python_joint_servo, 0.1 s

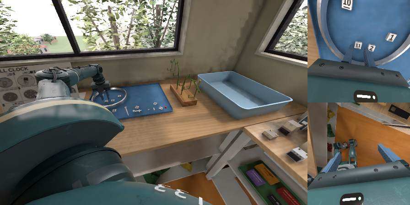R joints 153 58 -115 100 -53 114 -137, 349 -312 404, 0 0 -100, 0 -100 0, 110. L joints 70 88 -87 47 102 -77 14, 283 751 43, 0 0 -100, 84 -55 0, 30. Torso joints 329. Base. Head 45 38. Camera 90 61 490, 56 56 -62, 71 -71 0
right.servo_j([2.662, 1.014, -2.000, 1.742, -0.930, 1.988, -2.399])
right.gripper.move(0.110)
left.servo_j([1.213, 1.534, -1.513, 0.812, 1.775, -1.344, 0.246])
left.gripper.move(0.030)
torso.move(0.329)
base.move(0.000, 0.000, 0.000)
head.move(0.786, 0.664)

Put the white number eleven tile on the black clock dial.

left.servo_j([1.203, 1.529, -1.519, 0.804, 1.787, -1.332, 0.240])
